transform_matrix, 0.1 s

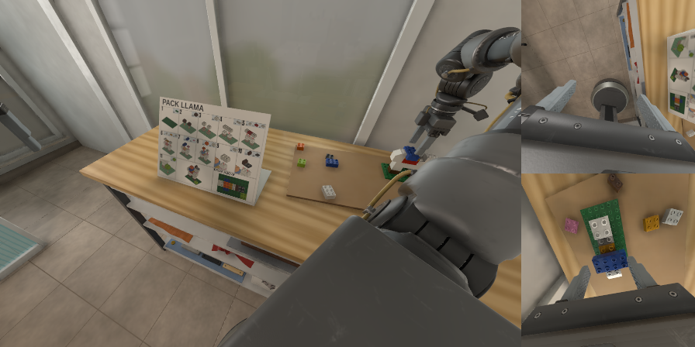R 167 -805 143, 0 0 -100, -52 85 0, 67. L 608 169 303, 0 0 -100, 0 -100 0, 110. Base. Head -39 43. Camera 114 -52 488, 57 -46 -68, -63 -78 0
right matrix: -0.854 -0.520 0.001 0.167 -0.520 0.854 -0.002 -0.805 0.000 -0.002 -1.000 0.143; gripper: 0.067
left matrix: 1.000 0.000 0.004 0.608 0.000 -1.000 -0.001 0.169 0.004 0.001 -1.000 0.303; gripper: 0.110
base: 0.000 0.000 0.000
head: -0.683 0.750

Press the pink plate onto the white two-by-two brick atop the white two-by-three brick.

right matrix: -0.910 -0.415 0.000 0.164 -0.415 0.910 -0.002 -0.828 0.001 -0.002 -1.000 0.154; gripper: 0.063
left matrix: 1.000 0.000 0.003 0.608 0.000 -1.000 -0.001 0.169 0.003 0.001 -1.000 0.302
head: -0.680 0.750
